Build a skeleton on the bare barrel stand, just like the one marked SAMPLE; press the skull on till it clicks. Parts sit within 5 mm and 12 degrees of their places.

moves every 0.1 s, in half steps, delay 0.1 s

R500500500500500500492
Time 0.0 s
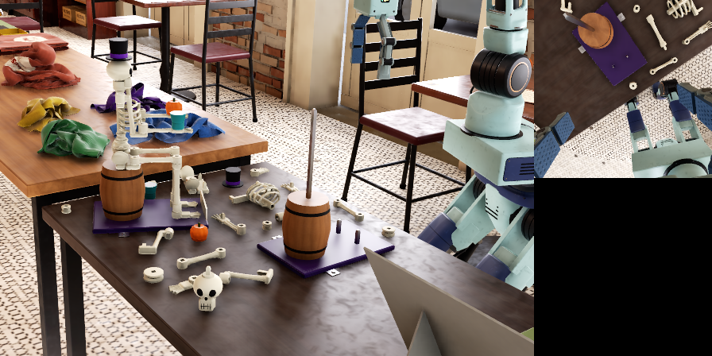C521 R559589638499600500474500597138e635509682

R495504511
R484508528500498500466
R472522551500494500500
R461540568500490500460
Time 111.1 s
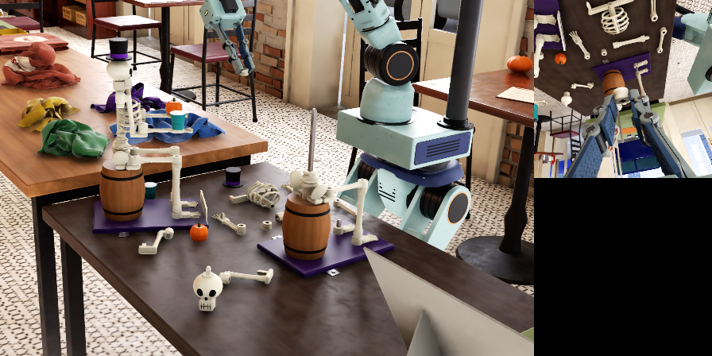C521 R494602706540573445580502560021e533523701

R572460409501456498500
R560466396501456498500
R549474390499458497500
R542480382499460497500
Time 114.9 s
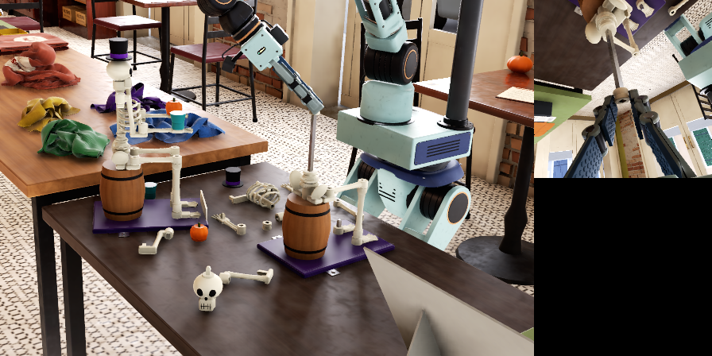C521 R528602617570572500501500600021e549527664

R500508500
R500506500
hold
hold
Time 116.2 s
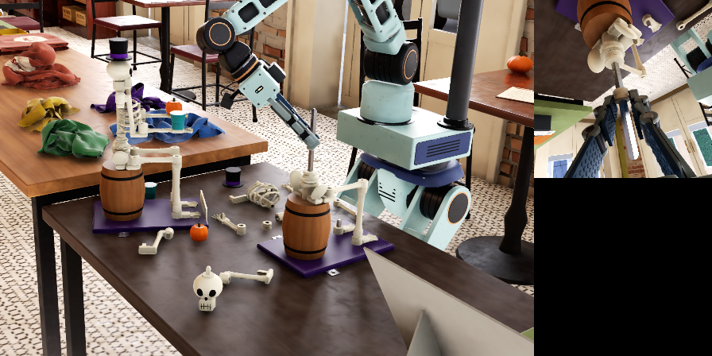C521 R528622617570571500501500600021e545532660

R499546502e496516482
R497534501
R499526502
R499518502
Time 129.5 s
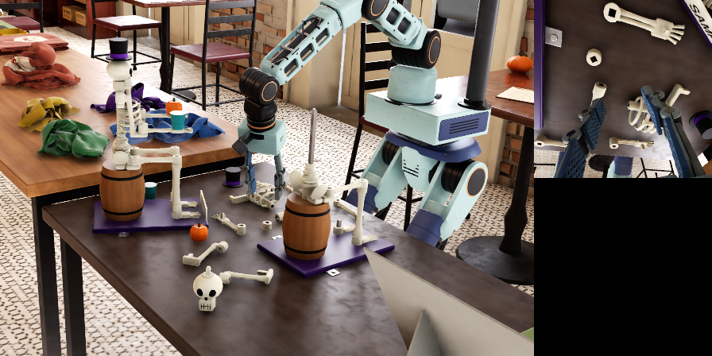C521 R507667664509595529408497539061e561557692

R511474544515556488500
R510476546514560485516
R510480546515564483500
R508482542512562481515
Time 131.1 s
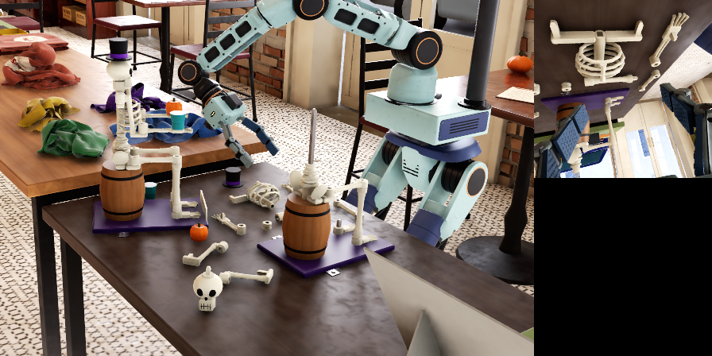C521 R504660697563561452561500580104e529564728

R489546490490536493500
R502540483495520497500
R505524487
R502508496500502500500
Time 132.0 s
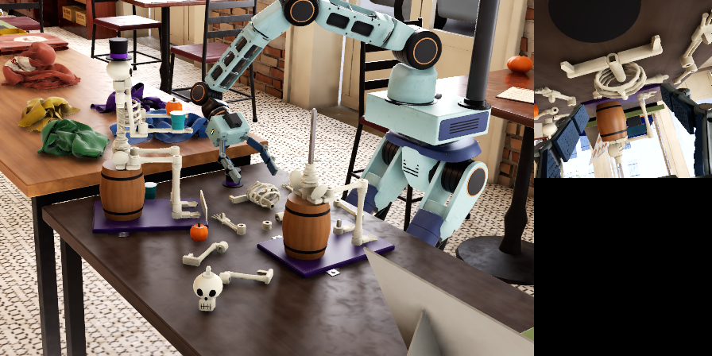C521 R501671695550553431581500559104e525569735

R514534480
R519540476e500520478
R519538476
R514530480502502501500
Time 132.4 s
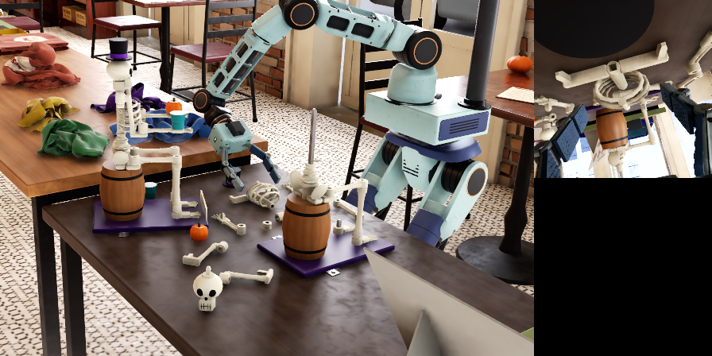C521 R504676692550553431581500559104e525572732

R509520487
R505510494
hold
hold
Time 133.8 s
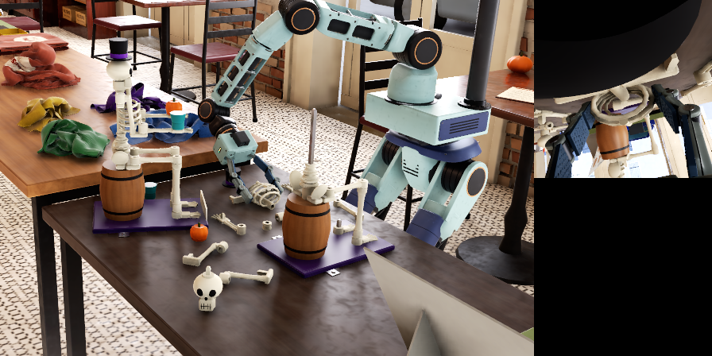C521 R506681689549554431581500558083e525574730

R509428491510488507500
R520412483518478514500
R533398467523468521500
R542398457527460527500
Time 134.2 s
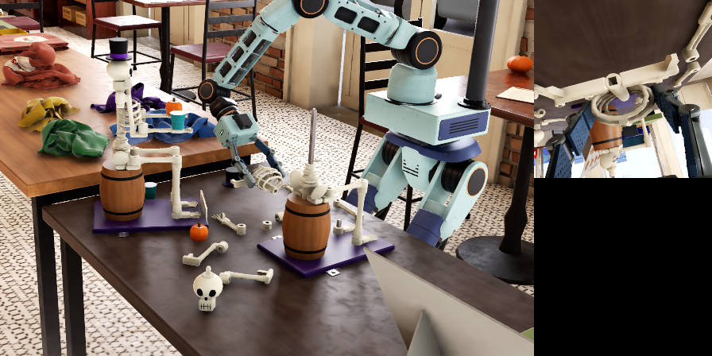C521 R508667687551561439577501564083e532560726

R543404450530454533500
R543406448528450537500e615420442
R537410445526450541500
R533416445523452543500
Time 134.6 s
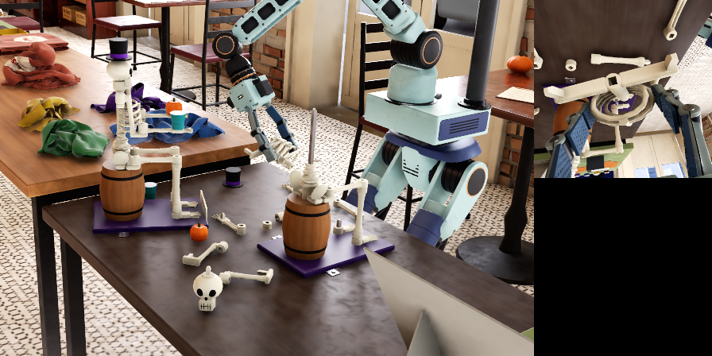C521 R517646677548583470552501586083e555539714

R526422446517452545500
R526420441512450547500
R521422441508450547500
R518424439505452547500
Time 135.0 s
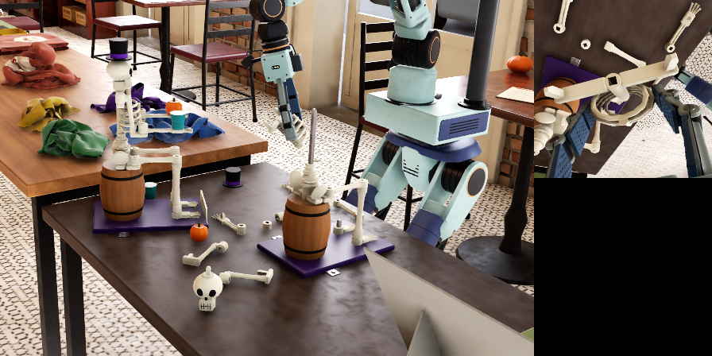C521 R523628665522597495517501599083e578527710

R515422436500452549500
R515420431493452548500
R514416429490452546500
R513414421485452546500
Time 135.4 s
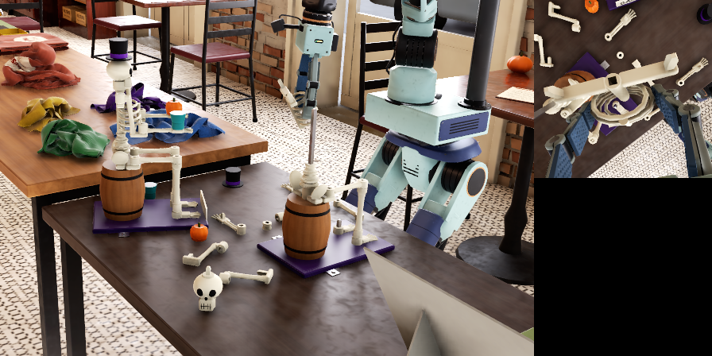C521 R527611651487599497481500598083e594519715

R512418419484458541500
R511422421483464534500
R510434424485470526500
R510454437489478517500
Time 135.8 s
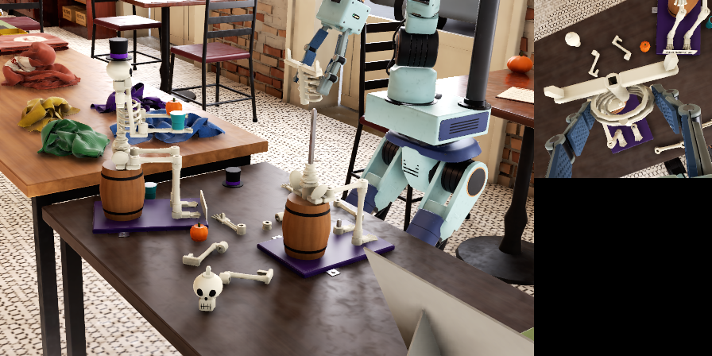C521 R530593634461589478450500587083e602514723

R506480454493488510500
R503500468495494504500
R501506485
R500502496
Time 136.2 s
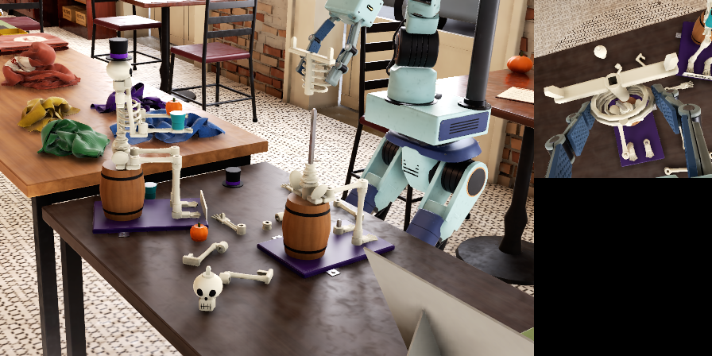C521 R531587623457584468441500581083e603515721

hold
hold
R512510495499500502500
R521518490498500504500
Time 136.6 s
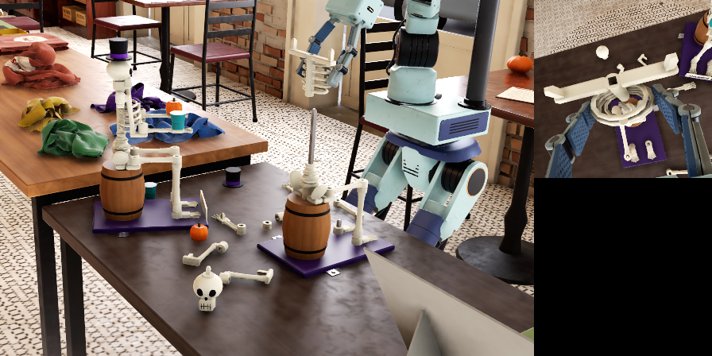C521 R531588622457584467441500580083e603515721

R518522491
R509520496
R502514501
hold
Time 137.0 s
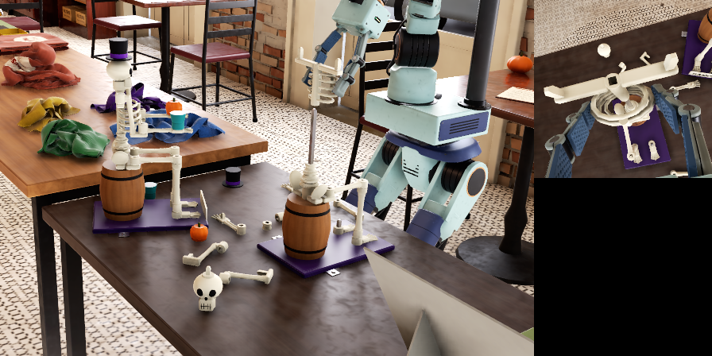C521 R535592621455583467440500580083e605515720

hold
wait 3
R500500500
R500504500
R500506500
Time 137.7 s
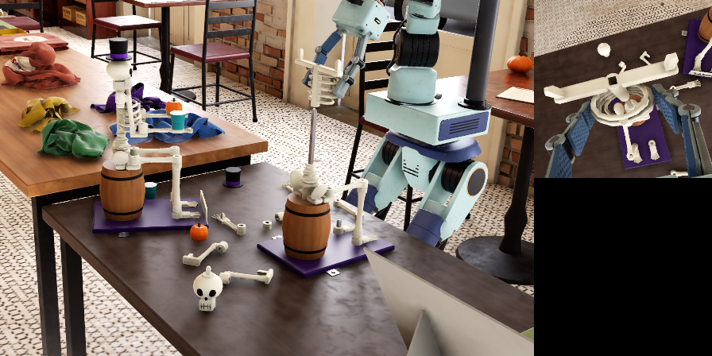C521 R535592621455583467440500580083e605515721

R500508500
R500506500
R500506500
R500508500
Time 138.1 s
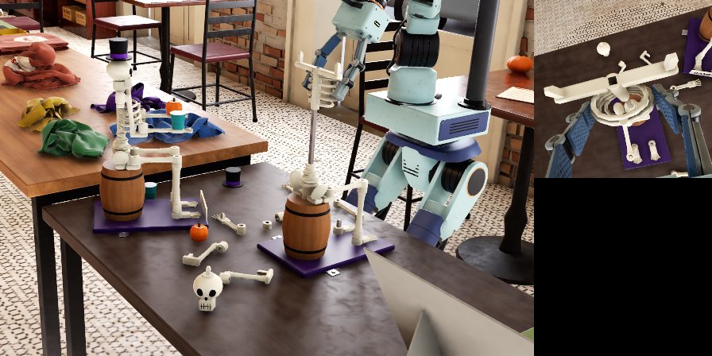C521 R535594621455583467440500580083e605515720

R500508500
R500508500
R500508500
R500508500500502500500
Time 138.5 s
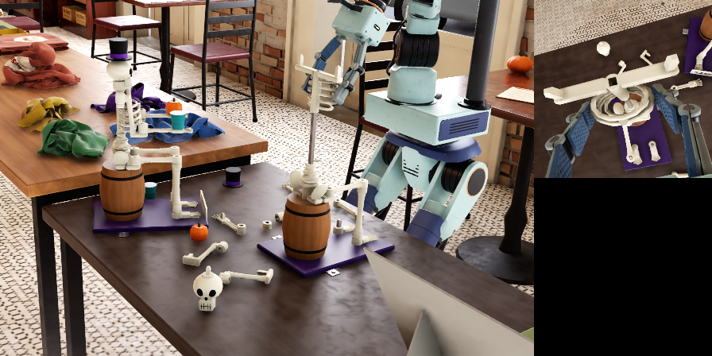C521 R535596621455583467440500580083e605516720

R500508500
R500506500
hold
hold
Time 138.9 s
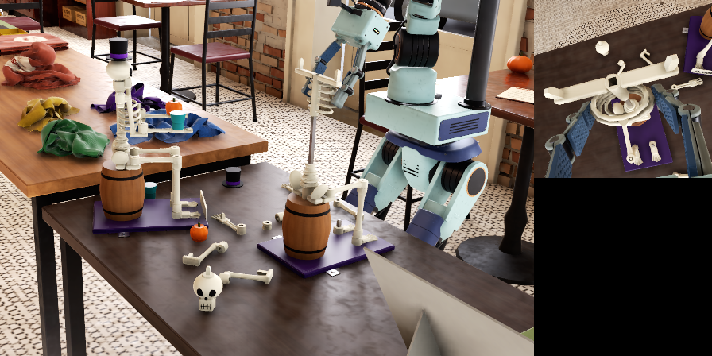C521 R535597620455583467441500581083e605516719

hold
R499512502
R499528502
R499546502
R499556502e506510479
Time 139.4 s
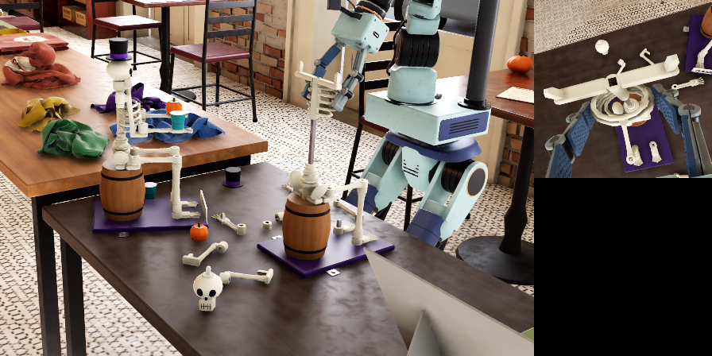C521 R535600620455583467441500581083e605516718

R499560502e508512475
R499558502
R499554502
R497546501
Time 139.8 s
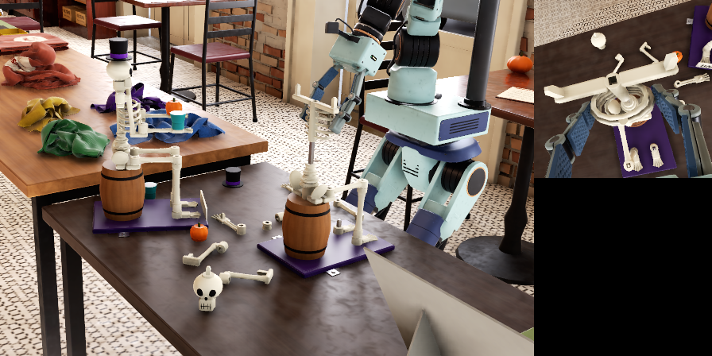C521 R534612620455583467441500581083e606519713

R499540502
R499530502
R499522502
R499514502
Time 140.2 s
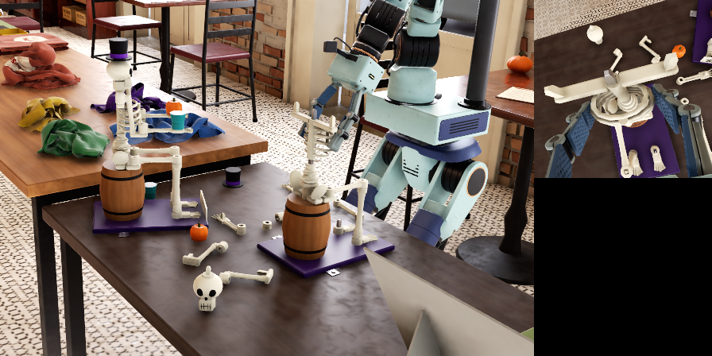C521 R534621620455583467441500581083e606521709

hold
R497502501
hold
hold
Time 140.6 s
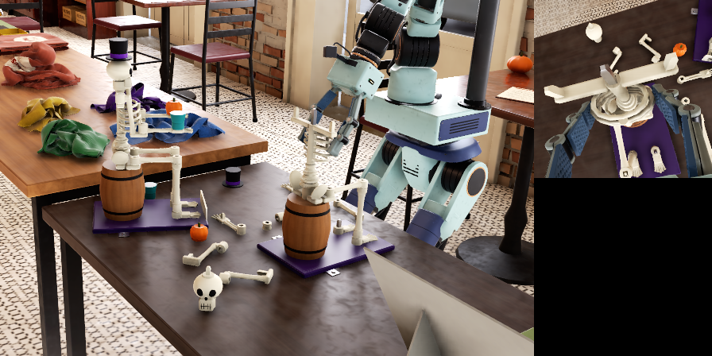C521 R534623620455583467441500581083e606522709

R499500502500500500510
hold
hold
hold
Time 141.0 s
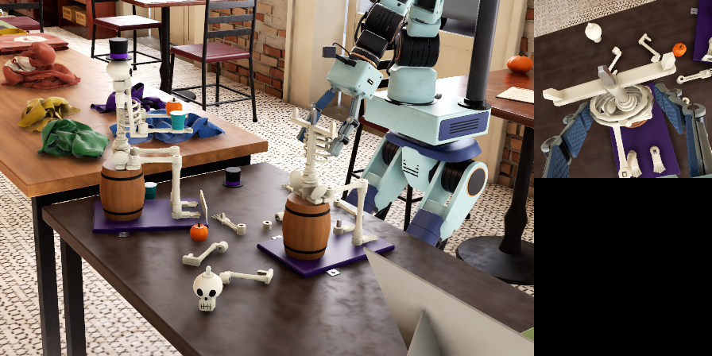C521 R534623621456583467441501581094e606522709

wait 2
R500500500
hold
R504492505
R512476511
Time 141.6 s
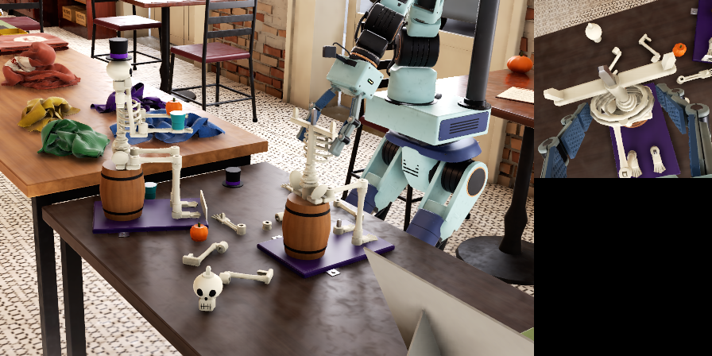C521 R534623621455583467441500581094e606522709

R519464519501502498497
R523462525502504496500
R518468539505508494481
R514476556507512490500
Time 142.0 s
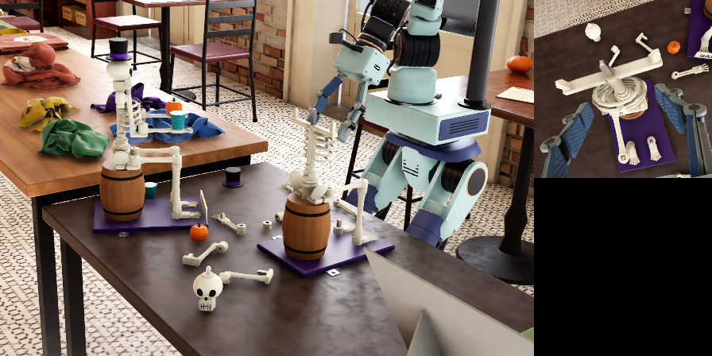C521 R538616625456584468443501582089e608518715

R504492572509516487465
R493510588512520481500
R478534592513524475475
R465556586515528472500
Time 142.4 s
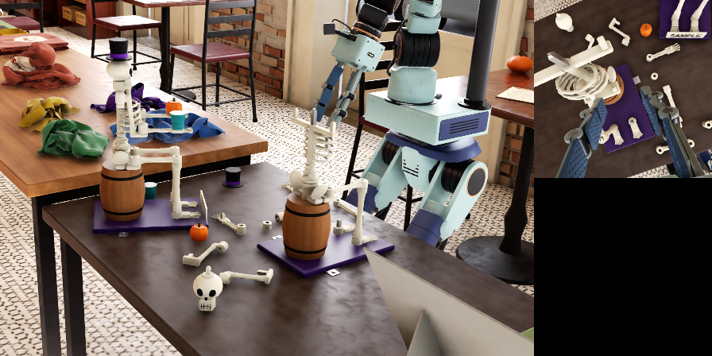C521 R538615642463591480454501589046e606514723

R451572565514532469500
R439584541513534466500
R433592522509534464500
R430596505507532465500
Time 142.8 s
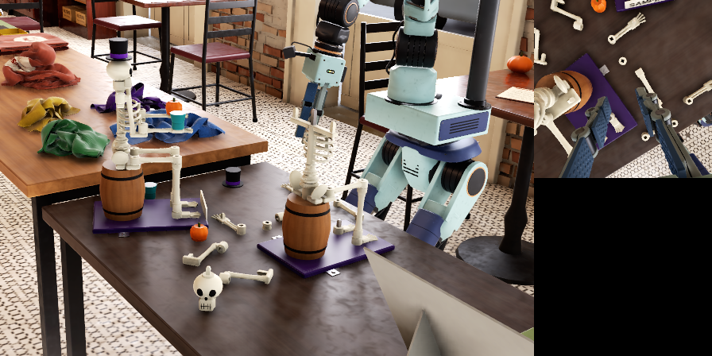C521 R527632654483598496477500597040e596519714

R433594495504530466500
R435598487502530470500
R443598484499526475500
R455592483498520479500
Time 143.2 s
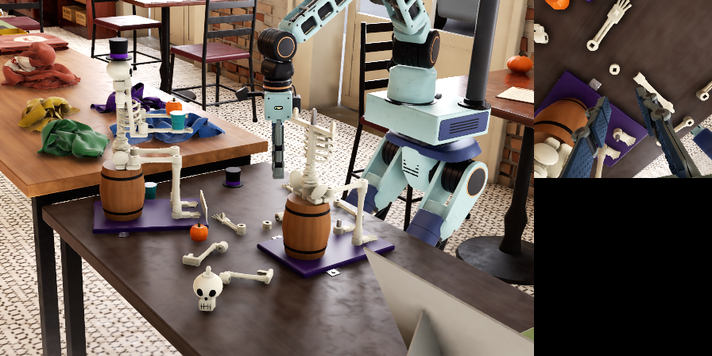C521 R512653653508600501499499600040e573539698

R469580486498514486500
R484560492498506495500
R496538495498502499500
hold
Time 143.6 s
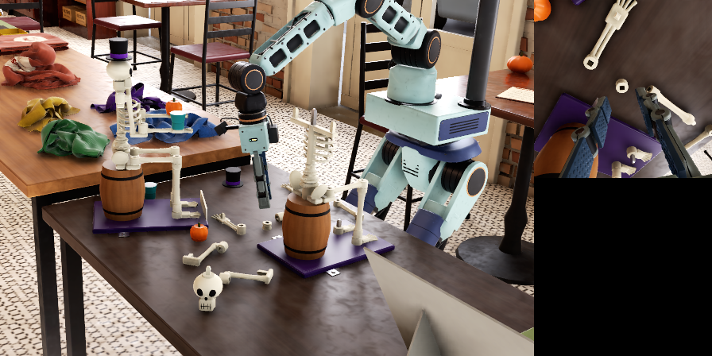C521 R507669651518598500508499600040e559556694

R501502498
R501498498499500502500
R501500498
R503510499
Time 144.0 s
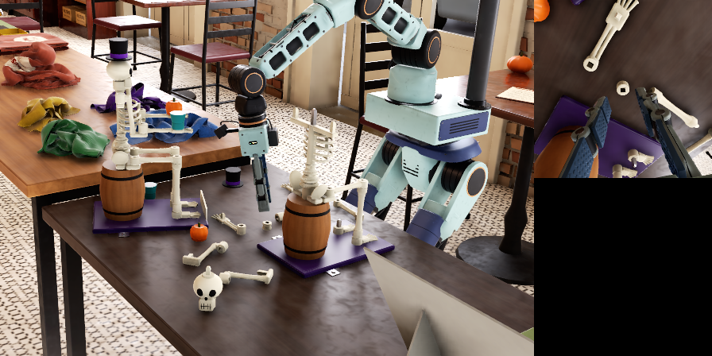C521 R507670651517599499508500600040e558557694

R509530500499500502500
R512546499e505516487
R510550498499500502500
R507542499
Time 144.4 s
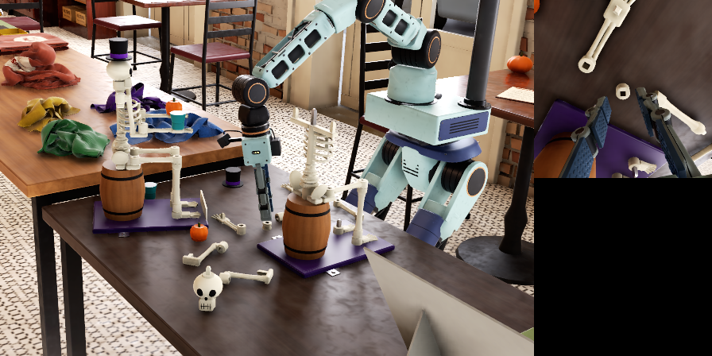C521 R509677650517599498508500600040e559559692

R506532501
R504518500
R503508499
hold
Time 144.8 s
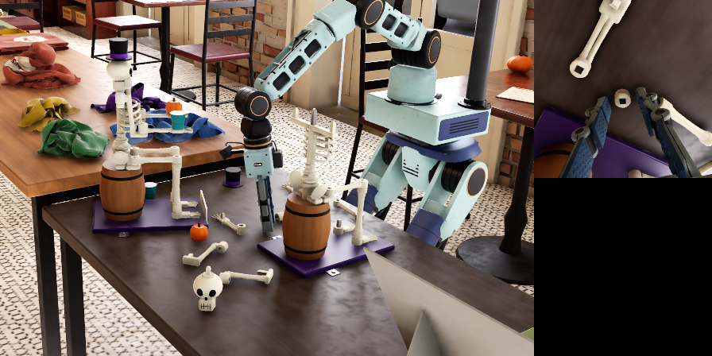C521 R510682650516599498508500600040e558562691

hold
R498498499500500500460
hold
hold
hold
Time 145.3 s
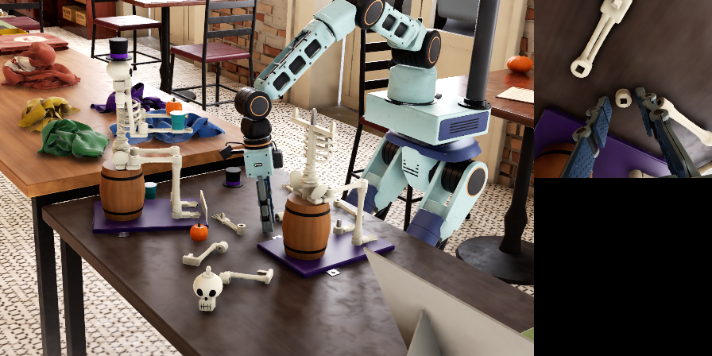C521 R510682650516599498508501600033e558562691

hold
hold
hold
hold
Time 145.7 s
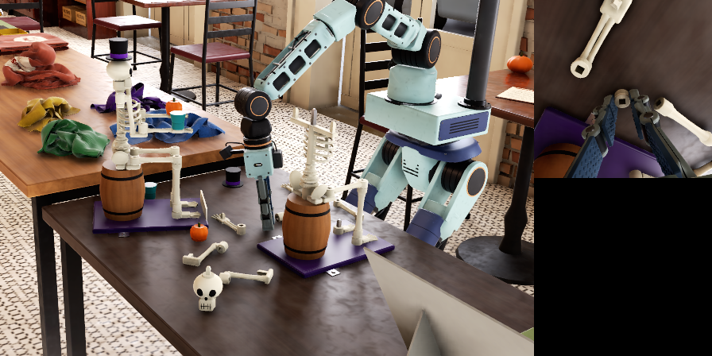C521 R510682650516599498508500600021e558562691

hold
hold
R502478501
R502452501
R507422504500506500500
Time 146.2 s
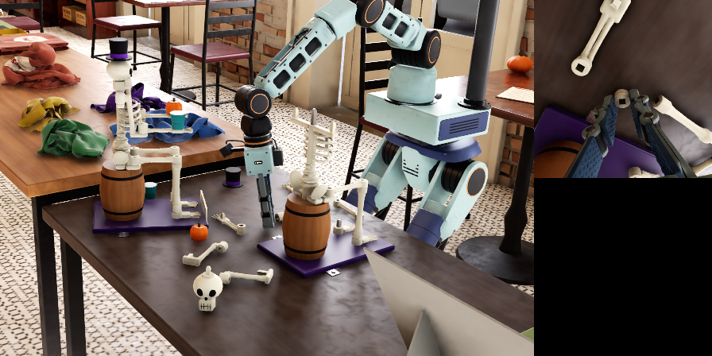C521 R510679650516599498508501600021e559561691

R516404508500512500500
R528388512500516500500
R537384516501520498500
R540380514501524498500
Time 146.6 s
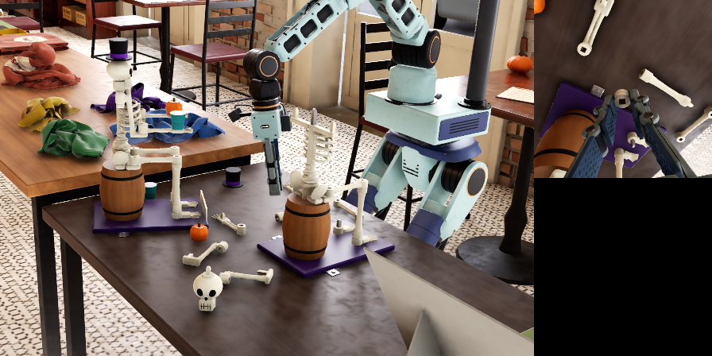C521 R514658652515599496518502598021e566547696

R539380511501526498500
R539380502501526498500
R537382494501526498500e552454531
R532380478501528498500
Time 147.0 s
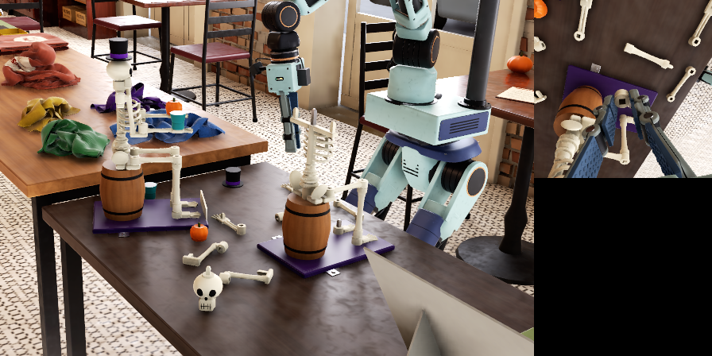C521 R523632654514599492536502593021e578530705

R526384462501528498500
R518394444501528498500
R512400428501526498500
R505416415500522500500
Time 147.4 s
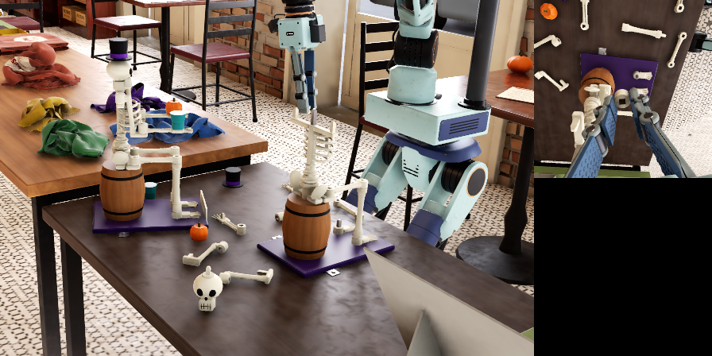C521 R528607645512599489555502583021e585525709

R498432407498518499500
R495458412498514499500
R494480425498510499500
R495504448498506499500
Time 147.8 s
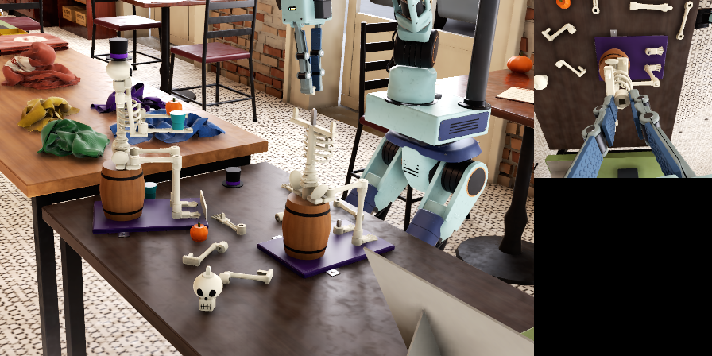C521 R528594626511599488565502576021e581534700

R498520470
R498516486
hold
hold
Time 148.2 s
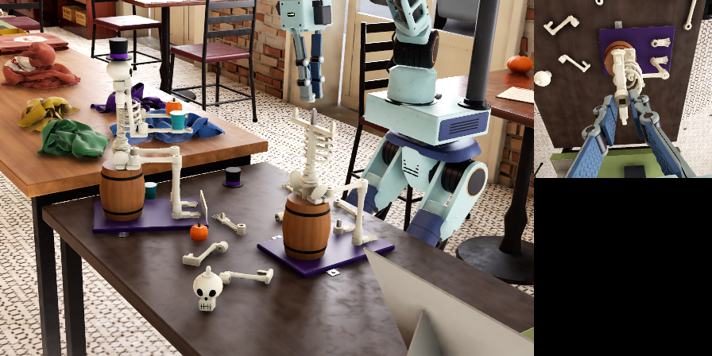C521 R527596621511599487567502574021e577540695

hold
hold
R498502499
hold
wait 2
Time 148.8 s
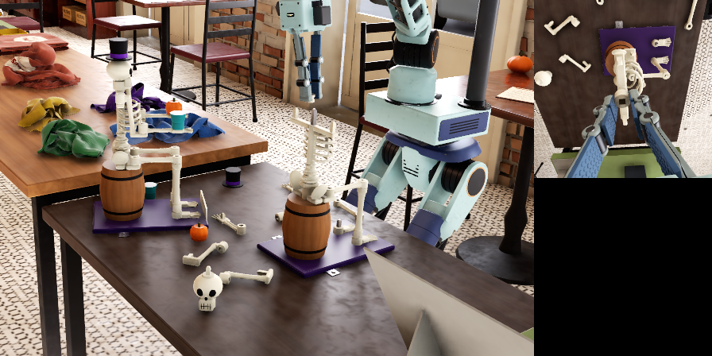C521 R527596621511599487567502574021e577540695

R501500498
R503500495
R506500492500502500500
R506502492
R506502492
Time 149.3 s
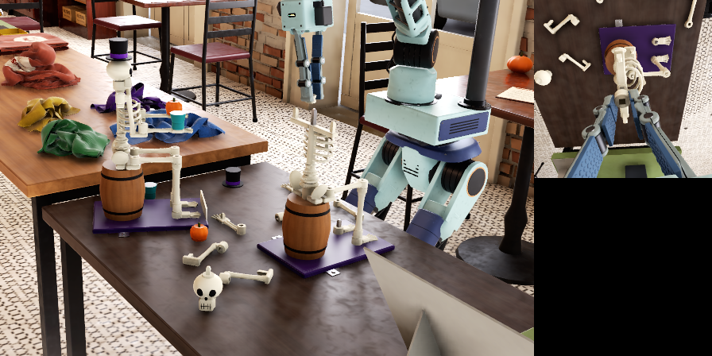C521 R528596619511599487567502574021e577541694

R507502490
R507502490
R506506492
R503508495
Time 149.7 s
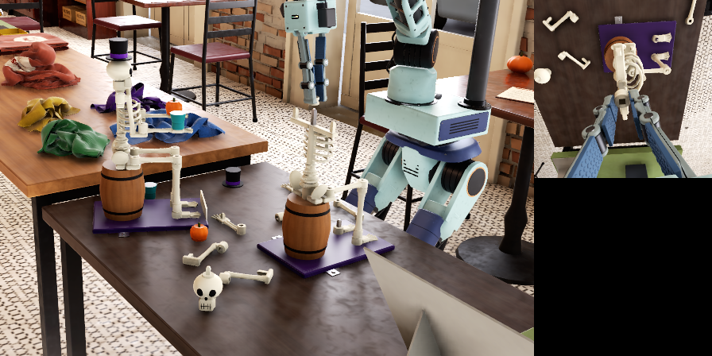C521 R529597618511599487567502574021e577542693

R502508496
R501508498
R500508500
R500506500
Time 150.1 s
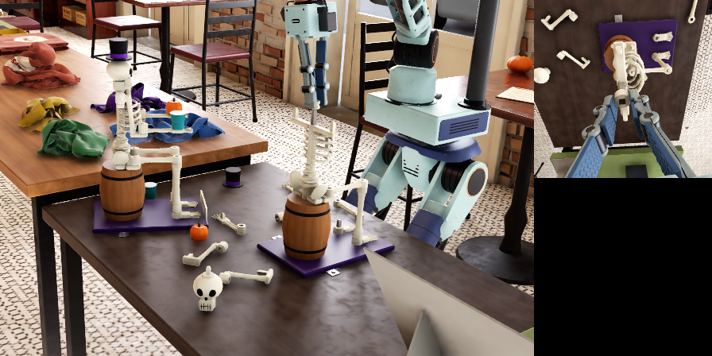C521 R530599617511599487567502574021e578542693

R500506500
R500506500
R500508500
R500508500
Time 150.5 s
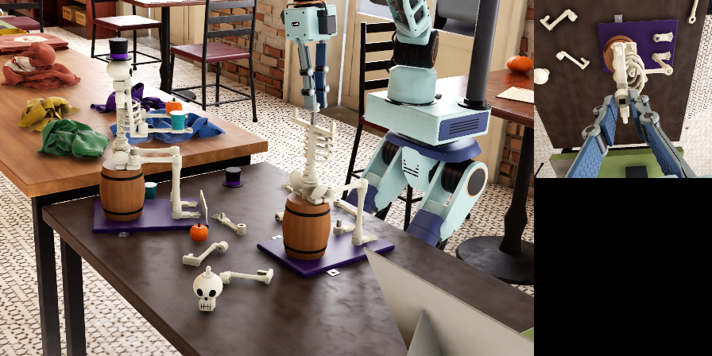C521 R530600617511599487567502574021e578542693

R500510500
R500510500
R500510500
R500510500
